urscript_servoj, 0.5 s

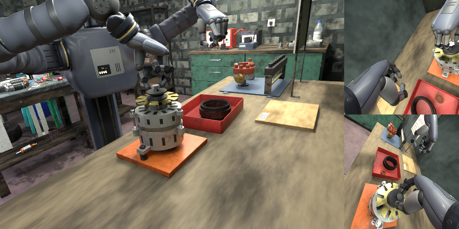R joints 99 34 -81 94 112 -69 -22, 515 -37 213, 0 0 -100, 14 99 0, 27, tips 15 26 125, 24 68 125, 7 68 125, -10 40 66, -22 39 59. L joints 134 52 -110 112 94 -67 46, 513 184 274, 1 0 -100, -97 25 -1, 7, tips 18 -32 107, 18 -63 108, 6 -43 74, -10 -40 66, -21 -39 60. Torso joints 606. Camera 1002 -344 345, -75 55 -37, 62 78 -9
servoj([1.7251, 0.6000, -1.4142, 1.6324, 1.9505, -1.1993, -0.3849]) # right
rq_move(183) # right
set_thumb([0.015, 0.026, 0.125]) # right
set_index([0.024, 0.068, 0.125]) # right
set_middle([0.007, 0.068, 0.125]) # right
set_ring([-0.010, 0.040, 0.066]) # right
set_little([-0.022, 0.039, 0.059]) # right
servoj([2.3392, 0.9092, -1.9253, 1.9622, 1.6348, -1.1765, 0.8110]) # left
rq_move(238) # left
set_thumb([0.018, -0.032, 0.107]) # left
set_index([0.018, -0.063, 0.108]) # left
set_middle([0.006, -0.043, 0.074]) # left
set_ring([-0.010, -0.040, 0.066]) # left
set_little([-0.021, -0.039, 0.060]) # left
set_torso([0.606])

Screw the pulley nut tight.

servoj([1.6528, 0.3399, -1.3197, 1.1949, 2.1899, -1.7202, -1.2891]) # right
set_thumb([0.016, 0.026, 0.125]) # right
set_little([-0.021, 0.039, 0.059]) # right
servoj([2.3409, 0.9076, -1.9242, 1.9615, 1.6368, -1.1785, 0.8112]) # left
rq_move(239) # left
set_thumb([0.017, -0.032, 0.107]) # left
set_index([0.018, -0.062, 0.108]) # left
set_middle([0.006, -0.043, 0.075]) # left
set_little([-0.021, -0.039, 0.059]) # left
